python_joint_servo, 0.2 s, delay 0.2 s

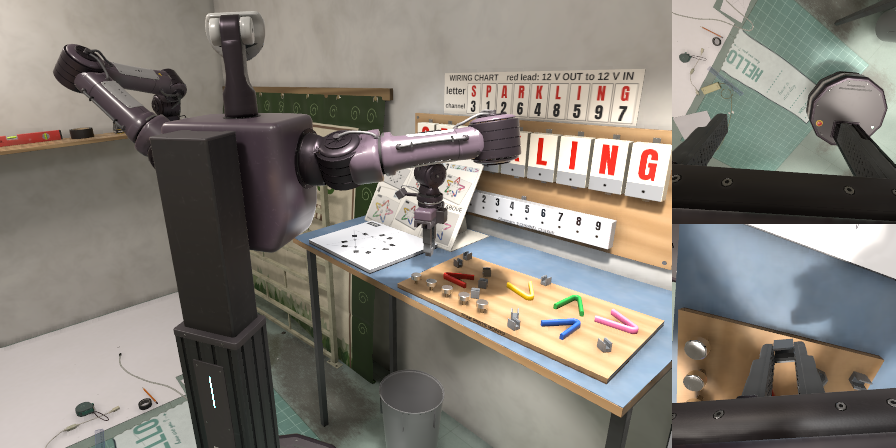R joints 118 75 -126 120 -79 1 -129, 382 -347 78, 0 -1 -100, 99 -13 0, 19. L joints 16 135 -18 115 -72 40 108, 326 462 271, 0 0 -100, 0 -100 0, 110. Torso joints 743. Base. Camera -777 -601 571, 86 40 -33, 40 -91 -5
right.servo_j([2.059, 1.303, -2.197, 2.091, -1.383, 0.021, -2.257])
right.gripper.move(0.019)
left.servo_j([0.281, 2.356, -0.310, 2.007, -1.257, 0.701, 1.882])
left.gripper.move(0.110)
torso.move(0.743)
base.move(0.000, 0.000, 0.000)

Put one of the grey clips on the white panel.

right.servo_j([1.952, 1.009, -2.117, 1.935, -1.300, 0.105, -1.935])
right.gripper.move(0.000)
left.servo_j([0.284, 2.356, -0.311, 2.009, -1.257, 0.701, 1.882])
